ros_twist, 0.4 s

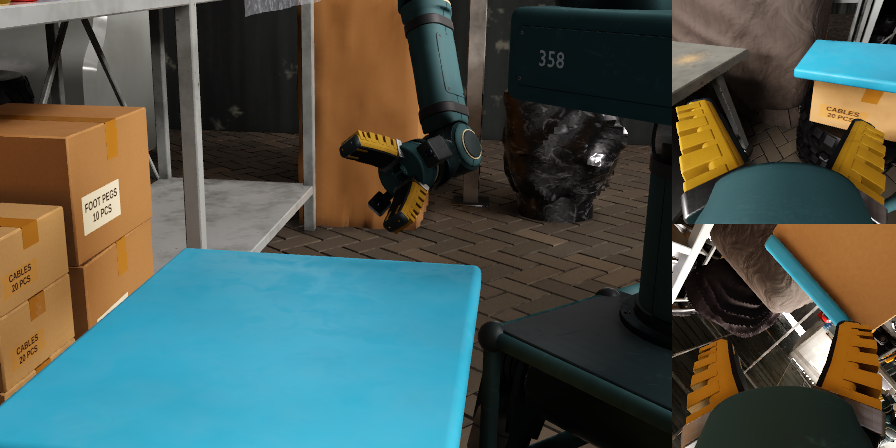R 255 -330 622, 94 35 -3, -24 56 -79, 75. L 325 332 673, 91 -38 -16, -41 -89 -19, 87. Camera 888 541 886, -53 -80 -28, -83 55 0

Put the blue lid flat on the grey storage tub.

right_twist: {linear: {x: 0.084, y: 0.062, z: -0.034}, angular: {x: -0.51, y: -0.18, z: 0.39}}
right_gripper: {position: 0.071}
left_twist: {linear: {x: 0.000, y: 0.000, z: 0.000}, angular: {x: 0.00, y: 0.00, z: 0.00}}
left_gripper: {position: 0.087}
